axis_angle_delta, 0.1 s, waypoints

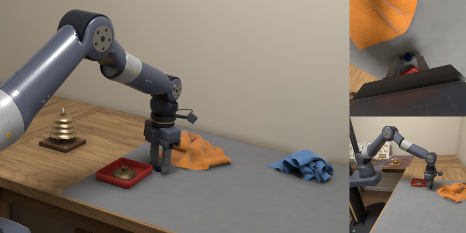R 616 -247 814, 0 0 -100, -66 -75 0, 42. Base. Camera -688 -541 1403, 93 19 -31, 22 -97 8

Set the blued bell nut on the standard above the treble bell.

position: 0.0 0.1 0.1; rotation: -0.61 -0.79 0.04 0.2; gripper: 0.2
base: 0.0 0.0 0.0
